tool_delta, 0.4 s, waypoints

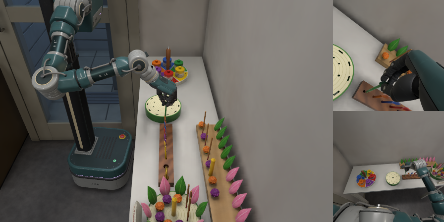R 11 681 868, 0 100 -1, 100 0 3, 0, tips 15 40 124, 23 55 125, 6 52 125, -10 43 56, -22 42 51. Base. Camera 841, 1 64 77, 100 -2 0

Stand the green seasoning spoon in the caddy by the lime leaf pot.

R657524482498501500500t502515494i499493497m500493496r500500500l500500500
